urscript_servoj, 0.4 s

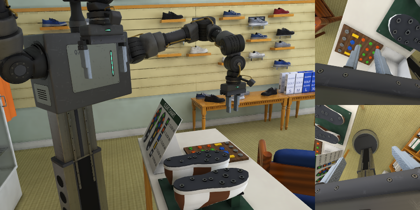R joints 160 14 -129 126 -36 46 -159, 366 -124 1356, 0 0 -100, 0 -100 0, 110. L joints 117 58 -131 103 -70 10 110, 475 466 1104, 0 0 -100, -37 -93 0, 34. Torso joints 895. Base. Camera 908 -529 1442, -64 72 -28, 76 65 -5
servoj([2.7943, 0.2456, -2.2440, 2.1926, -0.6297, 0.8061, -2.7799]) # right
rq_move(0) # right
servoj([2.0487, 1.0130, -2.2948, 1.8027, -1.2137, 0.1735, 1.9180]) # left
rq_move(177) # left
set_torso([0.895])
set_base([0.000, 0.000, 0.0000])

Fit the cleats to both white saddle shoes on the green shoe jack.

servoj([2.7976, 0.2454, -2.2437, 2.1888, -0.6313, 0.8128, -2.7821]) # right
servoj([1.7793, 1.1890, -2.1910, 1.6910, -1.1425, 0.0239, 1.4778]) # left
set_torso([0.893])
set_base([0.000, 0.000, -0.0001])
